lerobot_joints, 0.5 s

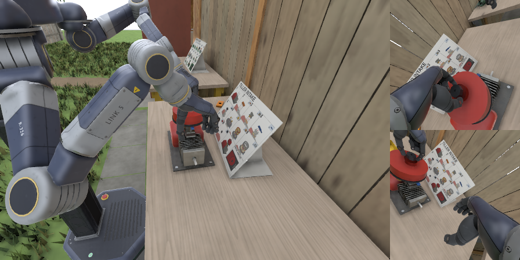R joints 66 55 -52 108 63 -94 -6, 466 -289 324, 0 0 -100, 91 42 0, 68, tips 15 5 124, 21 88 125, 4 88 125, -13 89 121, -28 91 109. L joints 24 108 -112 100 71 -41 59, 503 10 279, 0 1 -100, -85 53 0, 20, tips 15 -23 124, 15 -72 125, 6 -43 73, -10 -40 65, -21 -39 59. Torso joints 632. Base. Camera 380 -688 606, 18 81 -56, 98 -21 1
{"right_j1.pos": 66.1, "right_j2.pos": 54.7, "right_j3.pos": -52.5, "right_j4.pos": 107.9, "right_j5.pos": 63.1, "right_j6.pos": -93.8, "right_j7.pos": -5.8, "right_grip.pos": 71, "right_thumb_x.pos": 14.9, "right_thumb_y.pos": 5.3, "right_thumb_z.pos": 124.5, "right_index_x.pos": 20.9, "right_index_y.pos": 87.9, "right_index_z.pos": 125.3, "right_middle_x.pos": 4.0, "right_middle_y.pos": 88.3, "right_middle_z.pos": 125.1, "right_ring_x.pos": -12.5, "right_ring_y.pos": 89.0, "right_ring_z.pos": 121.3, "right_little_x.pos": -27.8, "right_little_y.pos": 90.7, "right_little_z.pos": 108.7, "left_j1.pos": 23.8, "left_j2.pos": 108.4, "left_j3.pos": -112.2, "left_j4.pos": 99.8, "left_j5.pos": 71.2, "left_j6.pos": -40.8, "left_j7.pos": 58.7, "left_grip.pos": 20, "left_thumb_x.pos": 14.9, "left_thumb_y.pos": -22.8, "left_thumb_z.pos": 124.1, "left_index_x.pos": 15.4, "left_index_y.pos": -71.6, "left_index_z.pos": 125.4, "left_middle_x.pos": 6.0, "left_middle_y.pos": -43.2, "left_middle_z.pos": 73.5, "left_ring_x.pos": -10.0, "left_ring_y.pos": -40.1, "left_ring_z.pos": 65.3, "left_little_x.pos": -21.1, "left_little_y.pos": -39.3, "left_little_z.pos": 58.9, "t1.pos": 632.2, "forward.pos": 0.0, "left.pos": 0.0, "turn_left.pos": 0.0}

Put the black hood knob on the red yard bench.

{"right_j1.pos": 66.0, "right_j2.pos": 54.8, "right_j3.pos": -52.4, "right_j4.pos": 107.9, "right_j5.pos": 63.1, "right_j6.pos": -93.9, "right_j7.pos": -5.7, "right_grip.pos": 71, "right_thumb_x.pos": 14.9, "right_thumb_y.pos": 5.1, "right_thumb_z.pos": 124.2, "right_index_x.pos": 20.9, "right_index_y.pos": 87.5, "right_index_z.pos": 125.2, "right_middle_x.pos": 4.0, "right_middle_y.pos": 88.2, "right_middle_z.pos": 124.9, "right_ring_x.pos": -12.6, "right_ring_y.pos": 88.8, "right_ring_z.pos": 121.3, "right_little_x.pos": -27.8, "right_little_y.pos": 90.9, "right_little_z.pos": 109.1, "left_j1.pos": 25.2, "left_j2.pos": 107.0, "left_j3.pos": -110.7, "left_j4.pos": 99.3, "left_j5.pos": 72.7, "left_j6.pos": -40.4, "left_j7.pos": 54.4, "left_grip.pos": 2, "left_thumb_x.pos": 15.8, "left_thumb_y.pos": -36.6, "left_thumb_z.pos": 121.1, "left_index_x.pos": 16.3, "left_index_y.pos": -56.6, "left_index_z.pos": 122.4, "left_middle_x.pos": 5.8, "left_middle_y.pos": -43.1, "left_middle_z.pos": 70.6, "left_ring_x.pos": -10.2, "left_ring_y.pos": -40.2, "left_ring_z.pos": 63.2, "left_little_x.pos": -21.1, "left_little_y.pos": -39.4, "left_little_z.pos": 56.5, "t1.pos": 631.8, "forward.pos": 0.2, "left.pos": 0.0, "turn_left.pos": 0.0}
